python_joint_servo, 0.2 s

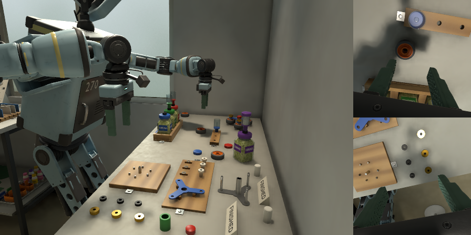R joints 125 77 -100 118 -82 95 -139, 388 -392 264, -1 1 -100, 0 -100 -1, 80. L joints 88 48 -68 88 77 -96 34, 531 320 162, -1 -1 -100, -5 -100 1, 51. Torso joints 475. Base. Camera 706 -1026 494, -23 93 -28, 97 24 0
right.servo_j([2.186, 1.343, -1.743, 2.052, -1.436, 1.657, -2.432])
right.gripper.move(0.080)
left.servo_j([1.527, 0.840, -1.189, 1.538, 1.350, -1.682, 0.592])
left.gripper.move(0.051)
torso.move(0.475)
base.move(0.000, 0.000, 0.000)

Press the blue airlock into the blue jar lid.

right.servo_j([2.186, 1.345, -1.742, 2.054, -1.435, 1.657, -2.431])
left.servo_j([1.527, 0.753, -1.202, 1.354, 1.303, -1.634, 0.493])
